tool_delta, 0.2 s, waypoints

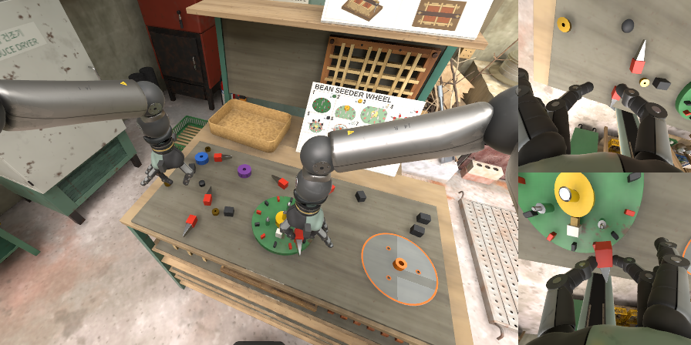R 116 615 307, 0 100 -1, 100 0 -5, 18, tips 0 -19 144, 23 78 145, 0 17 146, -23 85 142. L -268 584 486, -1 100 1, 100 1 -4, 34, tips 0 27 145, 23 -102 129, 0 -25 147, -23 -101 131. Base. Head 0 48. Camera 724, 0 75 67, 100 0 0

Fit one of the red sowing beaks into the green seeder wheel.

R492484519501500480485t500513495i500500500m500480491r500500500 L500500500500500500501t500500500i500500500m500499500r500498498 B500500500
